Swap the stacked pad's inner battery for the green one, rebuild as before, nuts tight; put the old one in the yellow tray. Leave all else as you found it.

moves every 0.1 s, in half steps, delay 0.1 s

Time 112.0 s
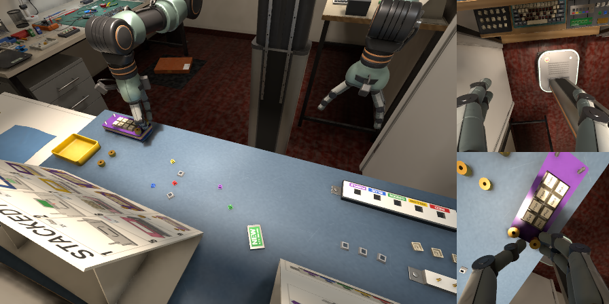C548 R435606377500600501480499598020t500481645i512518647m488517647e463550451 L579603376500600501413499549126t500575645i512426647m488426647e617530444

hold
Rt500503500i500496500m500496500
Rt500504500i500495500m500495500
Ri500495500
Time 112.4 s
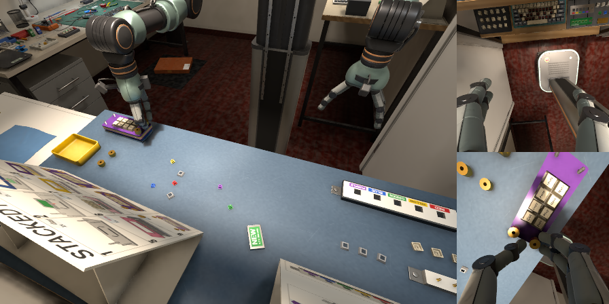C548 R435606377500600500481500598017t500482645i512516647m488516647e463550451 L579603376500600501413499549126t500575645i512426647m488426647e617530444

Rt500504500i500495500m500495500
Rt500504501i500494500m500499500
Rt500504501i500499500
Rt500502499i500497499m500497499
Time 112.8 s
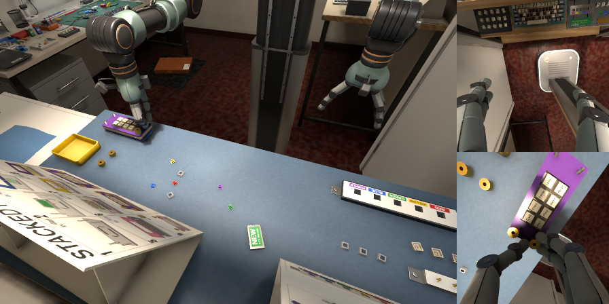C548 R435606377500600500480500598010t500486646i512512648m488513647e462550452 L579602376500600501413499549126t500575645i512426647m488426647e617530444

Rt500507496i500493497m500492497
R500500500500492500500t500509495i500490496m500490496
R502500500500452500500
R502498502500410500500t500510496i500491496m500490497
R504498501500392500500i500491496m500491497
